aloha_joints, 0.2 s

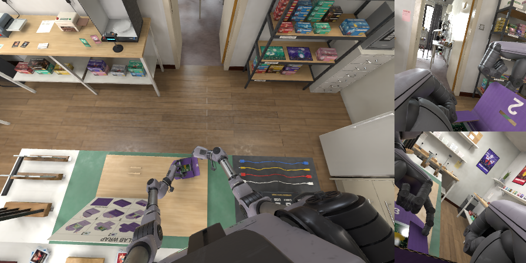R joints -8 -5 74 67 -47 -97, 360 -51 78, 25 34 -91, 53 73 42, 8, tips 16 18 108, 22 42 64, 5 40 64, -11 38 59, -27 36 54. L joints 1 2 42 101 -55 -78, 301 39 52, -8 -80 -59, -94 25 -22, 18, tips 16 -8 124, 22 -42 64, 5 -40 64, -15 -99 122, -27 -36 54. Torso joints 760. Base. Camera 210 -19 1026, 31 -12 -94, -36 -93 0
[0.020, 0.030, 0.738, 1.758, -0.959, -1.365, 0.19, 0.016, -0.008, 0.124, 0.022, -0.042, 0.064, 0.005, -0.040, 0.064, -0.015, -0.099, 0.122, -0.027, -0.036, 0.054, -0.139, -0.089, 1.291, 1.174, -0.817, -1.699, 0.09, 0.016, 0.018, 0.108, 0.022, 0.042, 0.064, 0.005, 0.040, 0.064, -0.011, 0.038, 0.059, -0.027, 0.036, 0.054, 0.760, 0.000, 0.000, 0.000]

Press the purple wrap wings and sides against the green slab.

[0.020, 0.030, 0.738, 1.758, -0.959, -1.365, 0.18, 0.016, -0.008, 0.124, 0.021, -0.042, 0.064, 0.005, -0.040, 0.064, -0.017, -0.117, 0.117, -0.027, -0.036, 0.054, -0.140, -0.089, 1.291, 1.174, -0.818, -1.699, 0.08, 0.015, 0.018, 0.108, 0.022, 0.042, 0.064, 0.005, 0.040, 0.063, -0.011, 0.037, 0.059, -0.027, 0.036, 0.055, 0.760, 0.000, 0.000, 0.000]
